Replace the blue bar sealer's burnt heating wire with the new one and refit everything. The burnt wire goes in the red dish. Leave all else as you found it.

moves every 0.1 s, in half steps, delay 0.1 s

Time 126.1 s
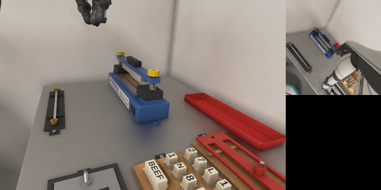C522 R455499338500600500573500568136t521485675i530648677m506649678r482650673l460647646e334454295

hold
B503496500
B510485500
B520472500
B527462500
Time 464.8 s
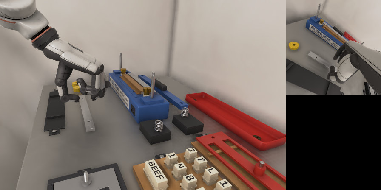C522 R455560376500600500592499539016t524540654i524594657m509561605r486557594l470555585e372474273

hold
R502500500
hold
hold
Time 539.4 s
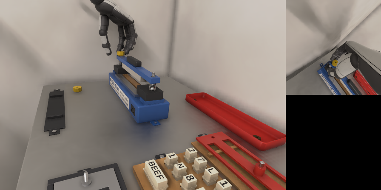C522 R470529440499600501569499572043t522538677i533596678m507608681r482597673l460599655e401477321

R566504519i495490498m499487496r500501500
R499500564i498496499m499499499
R447498569m500503501r500502500
R414496537
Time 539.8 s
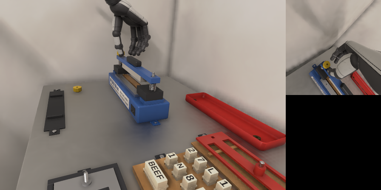C522 R481530442499600500571501571035t517537676i531594678m505592676r482595672l461599655e407481328

R411498503t512508500
R470496459t503503499
R529498435t500501500
R564502426r501489498
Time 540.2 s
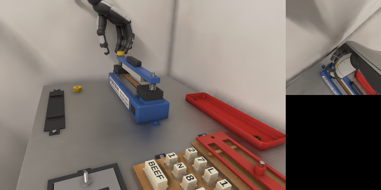C522 R466529445500600500571499571037t522538676i529595678m507597679r482606674l461599655e401478325

R586502426m496494498r501486498
R575502473i500499500m497484496r500493499
R559502516i497487498r499500500
R519502526i500497500m500499500
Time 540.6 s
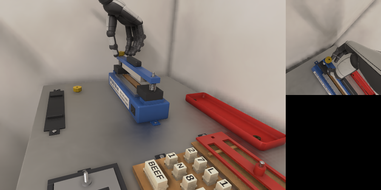C522 R479529435500600501570500572037t521538677i530597678m505595677r483593672l460599655e404477321

R494500497m500501501
R491496485i500501500m500502501r500501500
R497496490
hold
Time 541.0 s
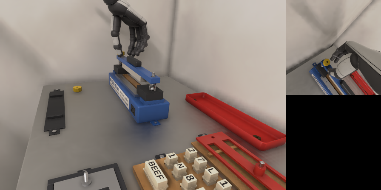C522 R481529437500600500571500570035t521538677i530594678m505594678r482595672l461599655e405479324

hold
hold
hold
R500498498
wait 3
R496476496t500499500i500501500m500501500r500501500l500501500
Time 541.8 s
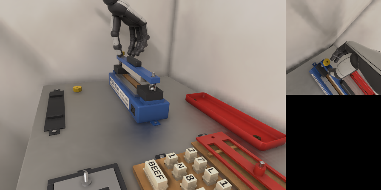C522 R481530437500600500571500570036t521538677i530595678m505595678r482596672l461599655e405479324

R485458488500504500500
R456466473500510500500
R428488456500516500500
R413502449500520498500
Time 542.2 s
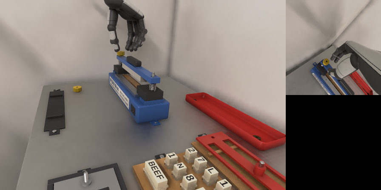C522 R476524435499600500574500568037t521537677i530596678m505596678r482597672l461599655e402477321

R409510447500520498500
R417530449498520502500
R424548452498520502500
R432566457498518502500
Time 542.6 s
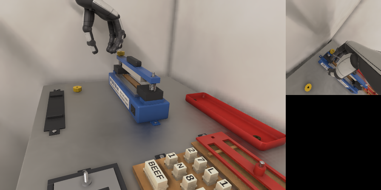C522 R457527424500600502583499556038t521537677i530596678m505596678r482597672l461599655e391472306

R440574462498516502500
R445578464496516502500
R451572469496514502500
R462556476498510502500
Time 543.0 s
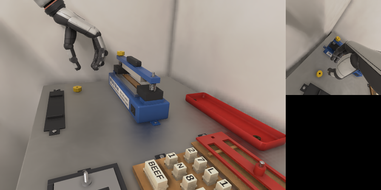C522 R444542416501600501590499544038t521537677i530596678m505596678r482597672l461599655e386471297

R476536483500506502500
R489518491
R498504496498502502500
hold
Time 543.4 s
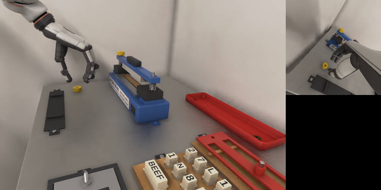C522 R438551413500600501592500539038t521537677i530596678m505596678r482597672l461599655e386471295

R500498498
hold
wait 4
R502500498
hold
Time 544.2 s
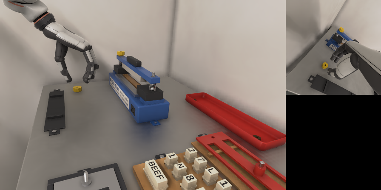C522 R438551413499600500592501538038t521537677i530596678m505596678r482597672l461599655e386471296

hold
hold
R493508511
R487520525
R488534523
